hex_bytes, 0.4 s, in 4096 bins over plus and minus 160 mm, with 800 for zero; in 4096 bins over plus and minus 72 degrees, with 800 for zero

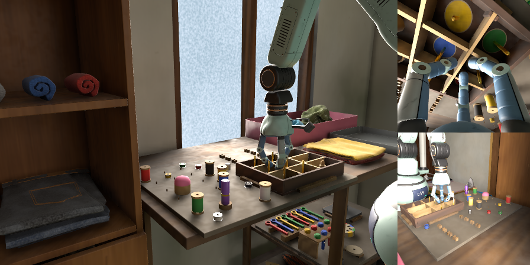R 224 306 896, 3 100 1, -84 3 -55, 21, tips 0 -21 145, 15 9 146, -15 9 146. Base. Camera 366, 0 23 97, 100 2 0

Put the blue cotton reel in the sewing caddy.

794A7F59E7FA7FE800D8B80084D80380080080081E7FA803800800800
